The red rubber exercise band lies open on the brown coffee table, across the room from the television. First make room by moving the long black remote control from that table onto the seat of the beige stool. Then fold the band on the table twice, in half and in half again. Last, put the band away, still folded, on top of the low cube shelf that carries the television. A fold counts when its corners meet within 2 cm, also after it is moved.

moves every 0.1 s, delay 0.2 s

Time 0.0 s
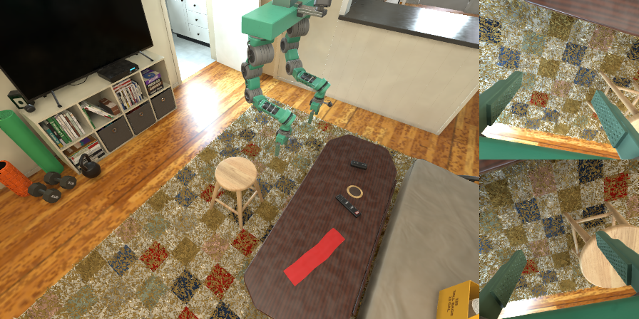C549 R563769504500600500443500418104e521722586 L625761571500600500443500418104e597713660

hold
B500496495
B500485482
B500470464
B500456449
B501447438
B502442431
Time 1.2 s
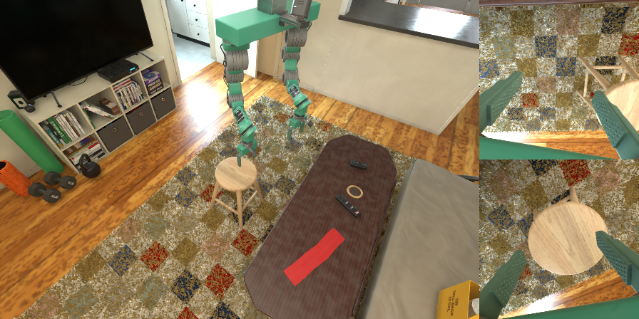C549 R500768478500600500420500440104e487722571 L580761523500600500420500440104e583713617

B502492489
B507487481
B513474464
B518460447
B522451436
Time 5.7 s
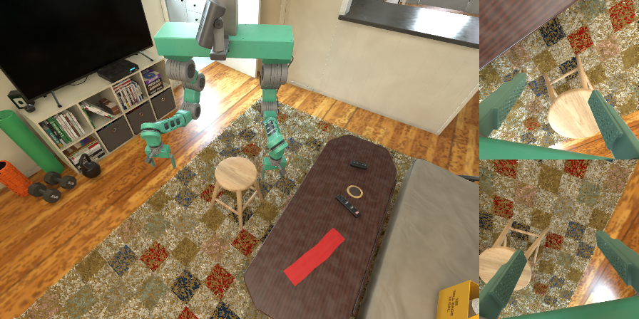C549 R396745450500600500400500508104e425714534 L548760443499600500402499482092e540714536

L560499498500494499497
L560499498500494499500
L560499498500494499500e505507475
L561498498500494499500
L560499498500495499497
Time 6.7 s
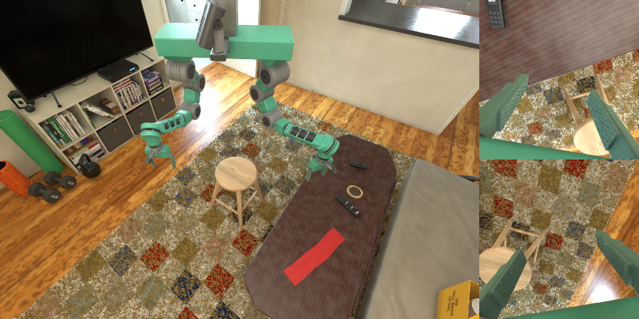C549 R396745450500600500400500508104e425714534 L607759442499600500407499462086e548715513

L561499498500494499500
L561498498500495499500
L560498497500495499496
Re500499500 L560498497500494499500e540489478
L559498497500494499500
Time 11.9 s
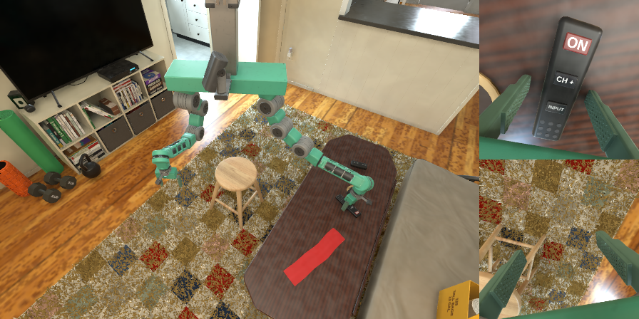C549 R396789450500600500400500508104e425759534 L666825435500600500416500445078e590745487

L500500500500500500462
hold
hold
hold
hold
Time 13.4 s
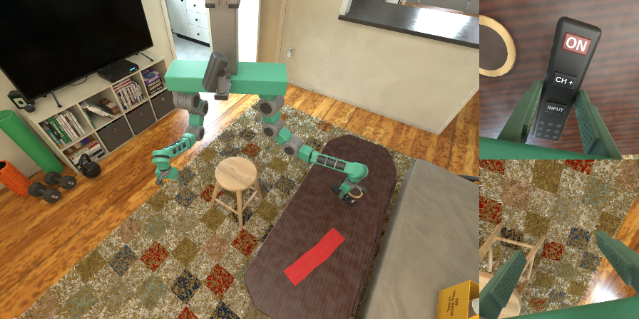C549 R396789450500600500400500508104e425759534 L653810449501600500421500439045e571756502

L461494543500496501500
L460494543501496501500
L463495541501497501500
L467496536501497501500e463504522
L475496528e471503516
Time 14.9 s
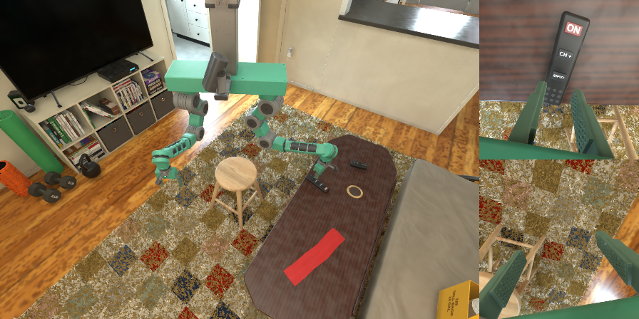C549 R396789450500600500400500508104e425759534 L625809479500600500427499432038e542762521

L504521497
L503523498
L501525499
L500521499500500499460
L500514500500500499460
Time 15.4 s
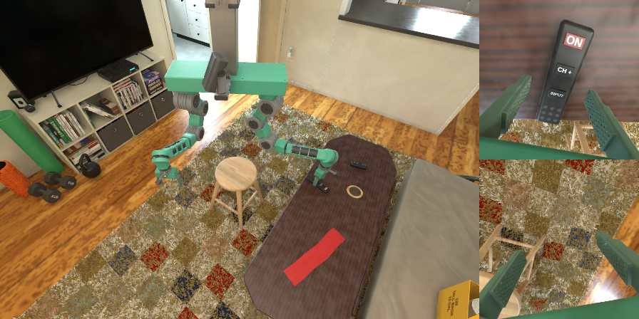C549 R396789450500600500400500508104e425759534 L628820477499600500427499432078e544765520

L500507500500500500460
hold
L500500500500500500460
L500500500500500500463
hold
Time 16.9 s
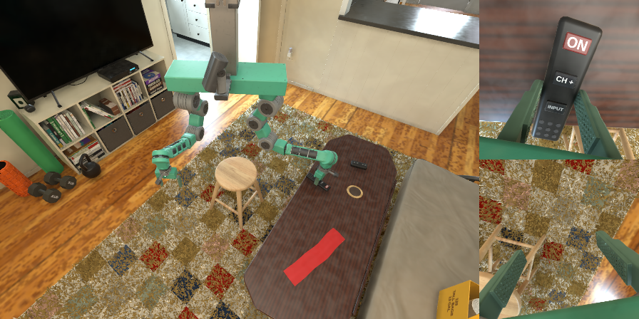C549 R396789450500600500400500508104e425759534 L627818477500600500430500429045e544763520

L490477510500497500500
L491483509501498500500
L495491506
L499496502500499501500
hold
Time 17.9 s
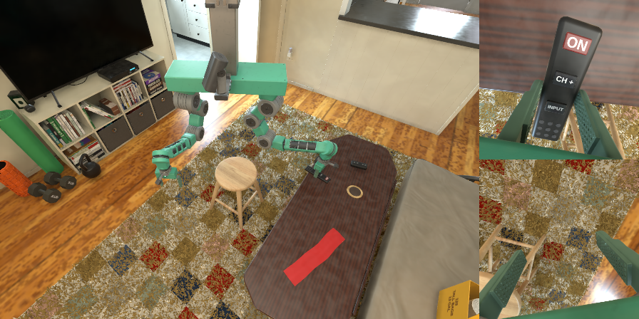C549 R396789450500600500400500508104e425759534 L624805481499600500434500425045e541761521

B501474500
B501465500
B501457499
B501449499
B502442499
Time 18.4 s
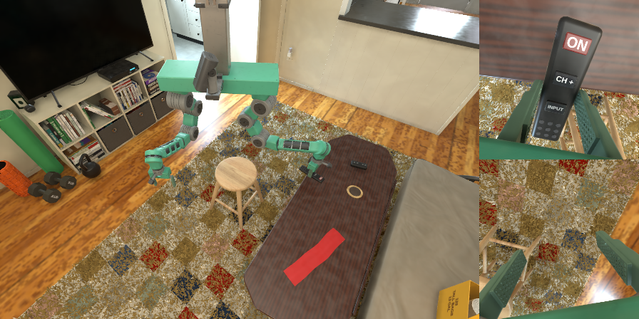C549 R384789451500600500400500508104e415759534 L612805481499600500434500425045e531761522

B502438500
B502433500
B502430499
B502428499
B502426499
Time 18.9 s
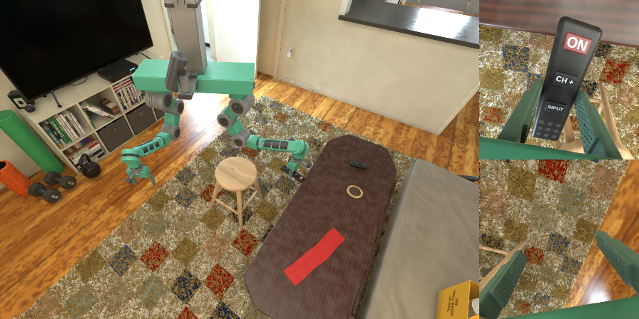C549 R352789452500600500400500508104e384759536 L580805483499600500434500425045e501761523

B502426500
B502428499
B501431499
B501435499
B502440500
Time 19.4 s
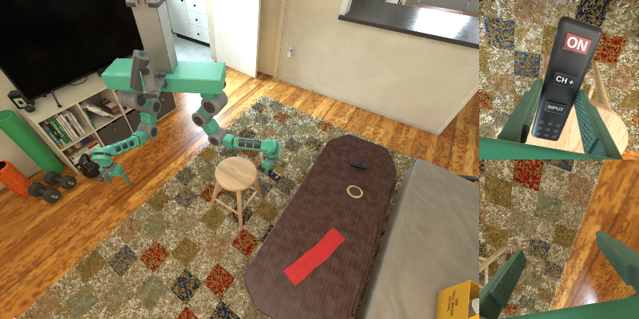C549 R310789455500600500400500508104e339759539 L538806485499600500433500425045e455761526

B502445500
B501452500
B501459499
B501468499
B501477500
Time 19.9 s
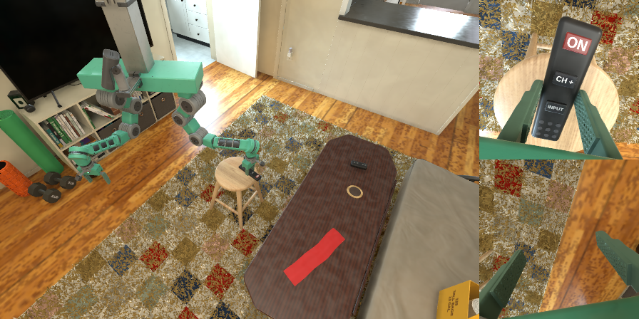C549 R282789457500600500400500509104e312759540 L510806486499600500433500425045e428761527

B500485500
hold
hold
hold
hold
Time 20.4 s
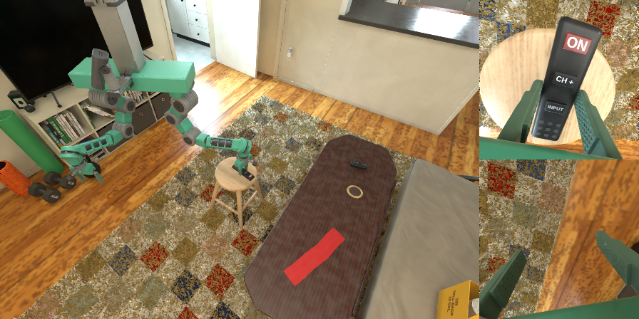C549 R275789457500600500400500509104e305759541 L503806486499600500433500425045e421761528

hold
hold
hold
hold
hold
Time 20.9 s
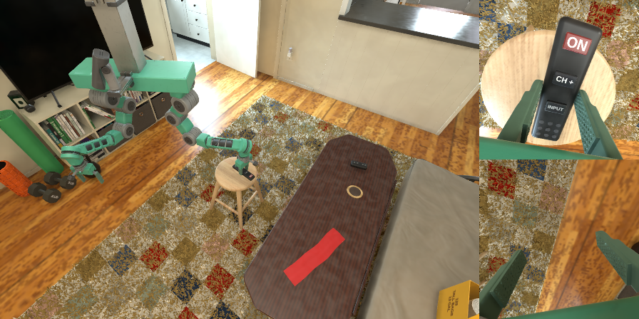C549 R276789457500600500400500509104e305759541 L504806486499600500433500425045e421761528

hold
L498500501
L493504507
L486508515
L479513522
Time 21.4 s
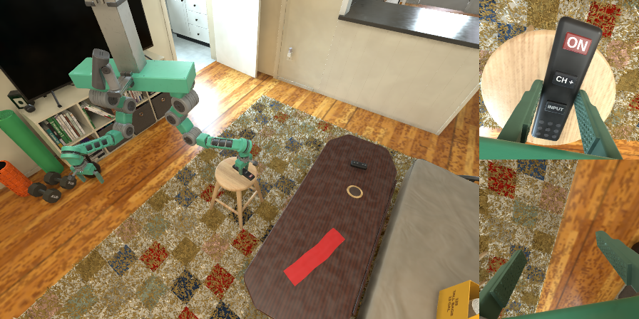C549 R276789457500600500400500509104e305759541 L503806487500600500433500425045e421761528

L476515524
L481516520
L488516513
L495516507
L498516502
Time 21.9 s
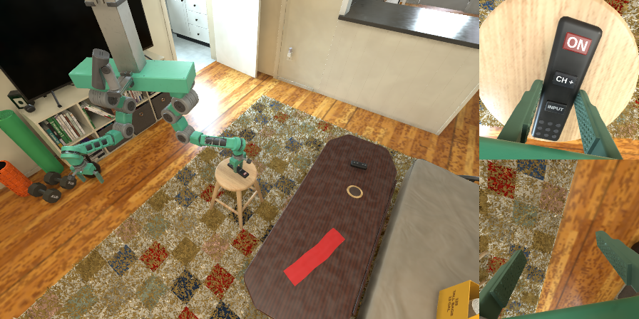C549 R276789458500600500400500509104e305759541 L494812496500600500433500425045e409761533

L499516501
L500515500500500499527
L500511500
hold
hold
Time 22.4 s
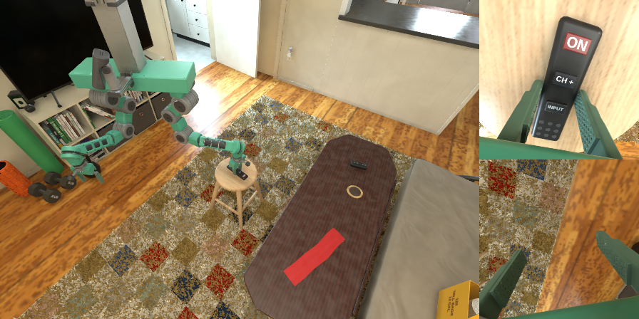C549 R276789457500600500400500509104e305759541 L493821498500600500433500425045e406762534

hold
L500501500
hold
hold
hold
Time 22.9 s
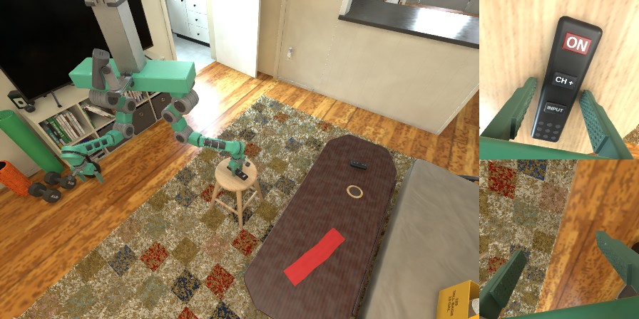C549 R276789457500600500400500509104e305759541 L493821498500600500433500425071e406762534

hold
L500487500
L501473500500500500497
L510460502500499500500
L520461506500497501492
L537469511500497500500
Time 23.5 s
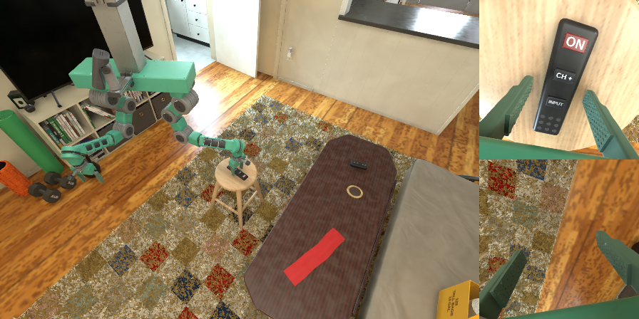C549 R276789457500600500400500509104e305759541 L493816498501600500433500425072e406762534

L550483515500497500488
L557491517500497500500
L558492517500497500493
L557492517501497500500
L558492516501497499493e553495493
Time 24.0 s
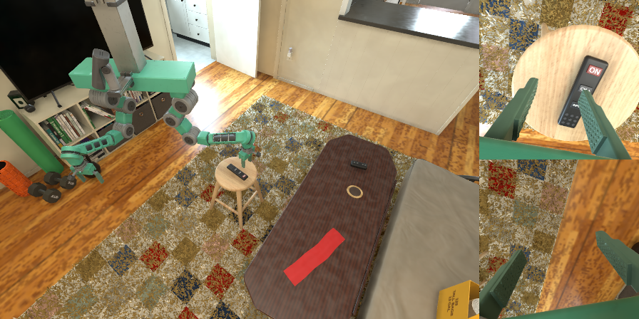C549 R276789457500600500400500509104e305759541 L512803503500600499437499422058e423760527

Re500500500 L558492516500497499500e553494495
L559493517500497499493
L559492517500498499500
L558492517500498499494
L553493515500497499500
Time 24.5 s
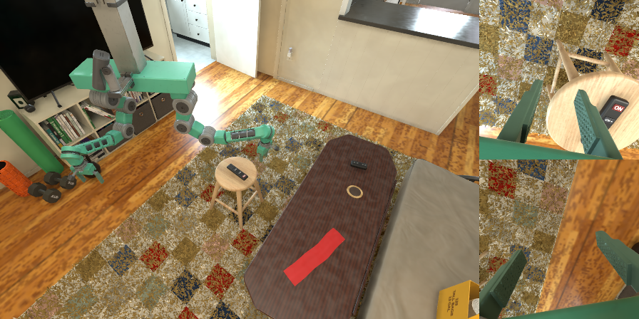C549 R276789457500600500400500509104e305759541 L543799512499600500441499419041e455755524

L549494514
L537496510500498499500
L525497507
L512500503
hold
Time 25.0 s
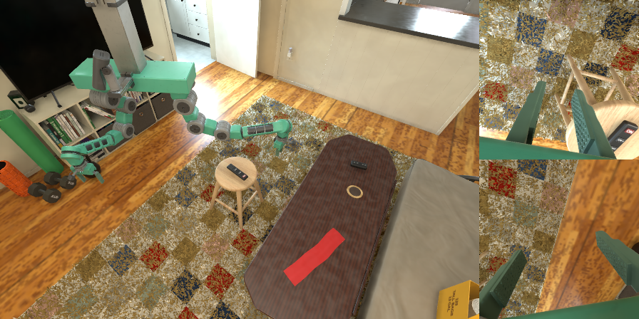C549 R276789457500600500400500509104e305759541 L567796519499600499445499417037e474745525

hold
hold
hold
hold
hold
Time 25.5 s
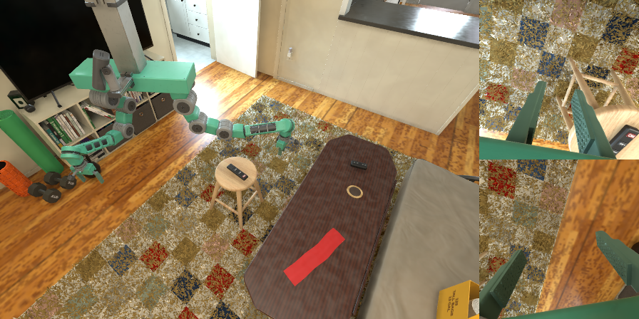C549 R276789457500600500400500509104e305759541 L568796520500600500445500417037e475744525

B502505498
B505513493
B509522488
B513531484
B517540480
B521547476
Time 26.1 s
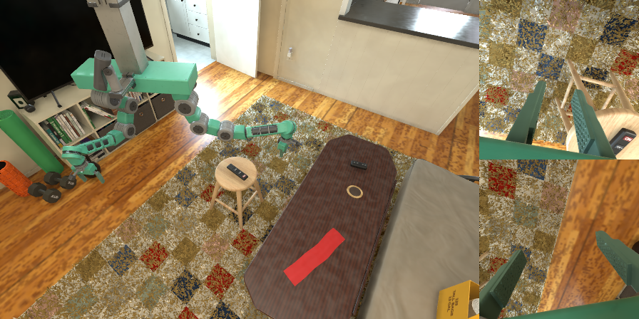C549 R278789457500600500401500510104e310759540 L572796514500600500443500418037e479745520

B524553472
B526558469
B527562467
B528564467
B528565467
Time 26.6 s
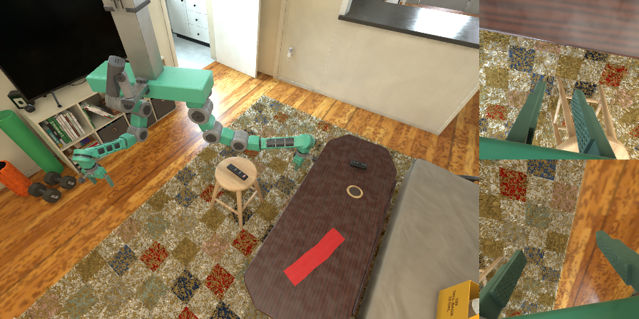C549 R298789450500600500402500521104e341759528 L596796477500600500435500424037e506744489

B529566466
B528564466
B527560468
B525555471
B522550473
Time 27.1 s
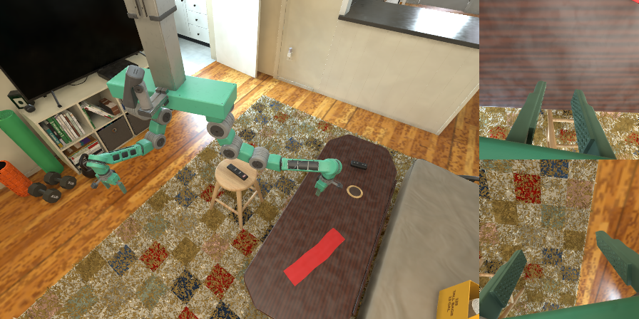C549 R321789440500600500405500532104e372759512 L620795430500600500426500432037e532744454

B519543477
B515536481
B511528486
B508519491
B504509495
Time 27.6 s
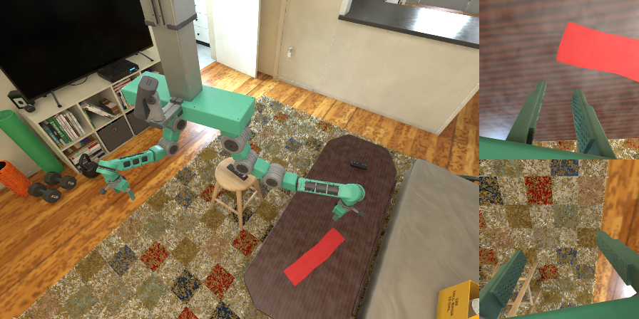C549 R335789431500600500408500540104e391759500 L632795395500600500421500439037e545744429

hold
hold
hold
hold
hold
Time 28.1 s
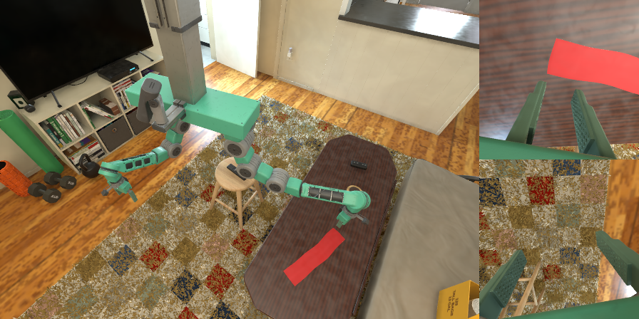C549 R336789430500600500409500541104e392759499 L633796391500600500420500440037e546744427

hold
hold
L501511499
L503521497
L504533496
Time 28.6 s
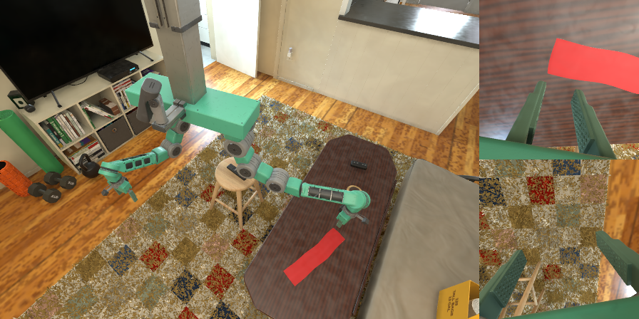C549 R337789430500600500409500542104e392759499 L633796391500600500420500440037e547745427

L504537495
L504541495
L504540495
L504534496
L503527497
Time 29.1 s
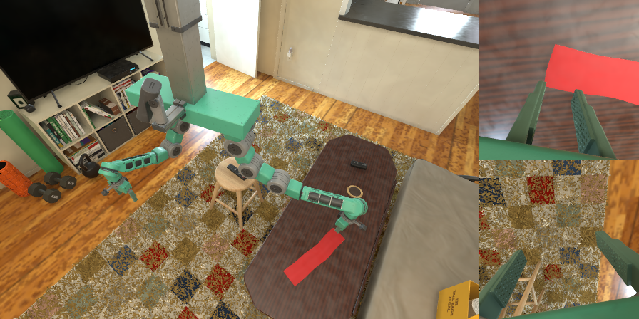C549 R337789430500600500409500542104e393759499 L635813388499600500420499440037e549747425

L502520498
L501517499
L500515500
L500513500
L500508500
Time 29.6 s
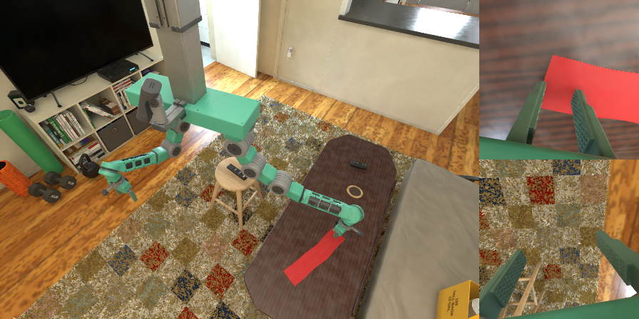C549 R337789430500600500409500542104e393759499 L636824387500600500420500440037e550747424

L500503500500500500497
hold
hold
hold
hold
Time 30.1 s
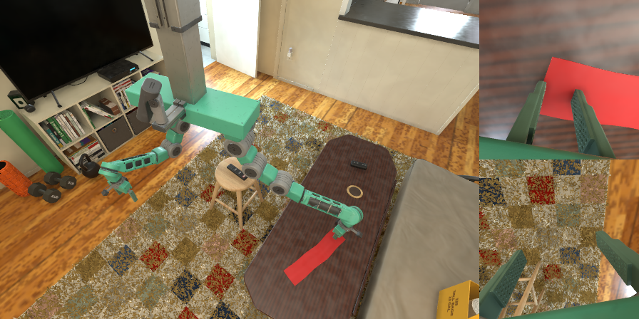C549 R337789430500600500409500541104e393759499 L637827387500600500420500440033e551747424

L499504501500500500490
L499504501500500500490
L499504501501500500490
L498504501501500500490
L498504500500500500490
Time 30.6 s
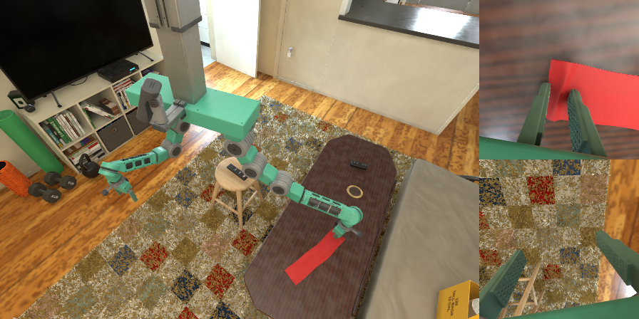C549 R337789430500600500409500542104e393759499 L637827387500600499420500440023e551747424

L499503501500500500493
L499503501
L499503501
L499504501
hold
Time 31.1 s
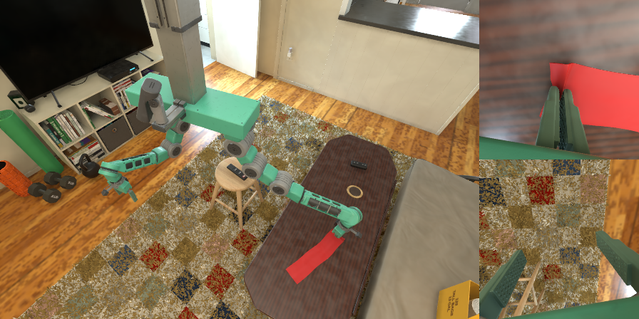C549 R337789430500600500409500541104e393759499 L637828387500600500420500440004e551747424

hold
L493494497
L487483492
L481469486
L477461482
L474458480
L471458478501500499500
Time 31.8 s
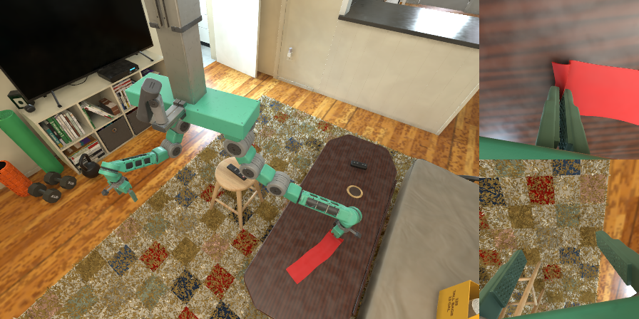C549 R337789430500600500409500542104e393759499 L632822384500600500420500440004e547749424

L468462476504500496500
L466466475507500492500
L464471473508500490500
L462475472508500490500
L461482471508500490500e475506491
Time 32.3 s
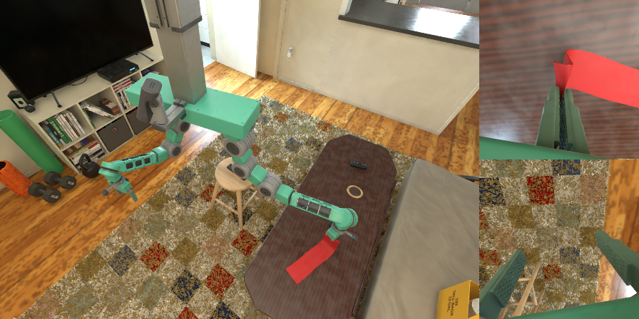C549 R337789430500600500409500542104e393759499 L616802372509599506420511441004e532751422

L461492471509500489500e476507490
L460504470509500489500e477508490
L460512470508500489500e479506490
L462520472508500490500e481506490
Re500499500 L464524473507500490500e484506488
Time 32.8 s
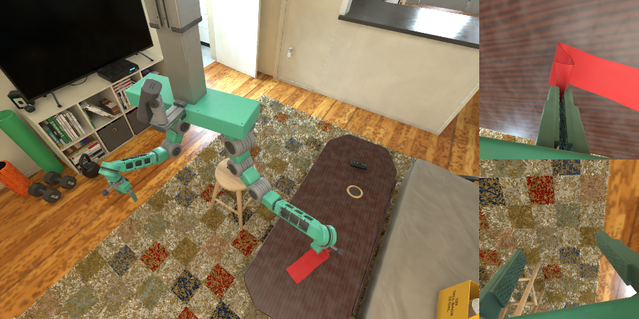C549 R337789430500600500409500541104e392759499 L597797358527594520424534444004e520754417

L468528476507500492500
L473528479505500493500
L480526485504500495500
L487519490502500497500
L493511496
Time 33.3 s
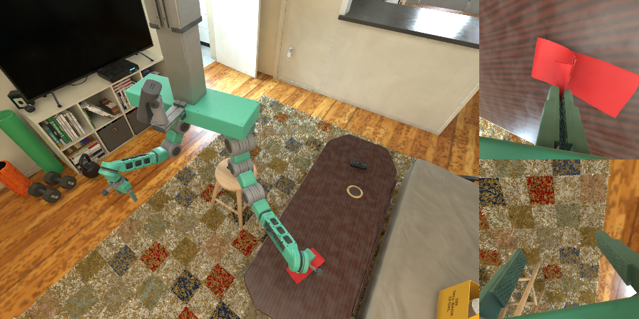C549 R337789430500600500409500542104e393759499 L581809346541586530431551448004e514756411

hold
hold
hold
hold
L497507497502500497500
